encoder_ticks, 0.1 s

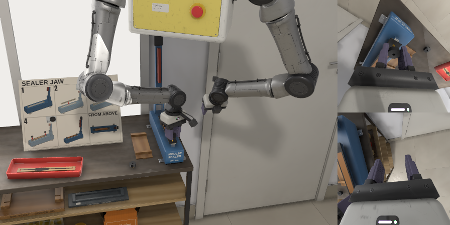R joints 13 32 -78 99 -12 -50 -118, 313 -78 154, 51 27 -82, 46 -89 0, 52. L joints -23 9 -45 99 -10 -77 100, 119 43 119, -1 0 -100, -80 60 0, 27. Torso joints 692. Base. Camera -1198 -265 979, 85 21 -49, 26 -97 3
2201,2411,1158,3176,1913,1483,701,52,1782,2152,1541,3176,1934,1177,3184,27,692,0,0,2048

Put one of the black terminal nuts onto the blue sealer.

2201,2411,1158,3176,1913,1483,701,52,1784,2152,1542,3171,1936,1181,3183,16,692,0,0,2048
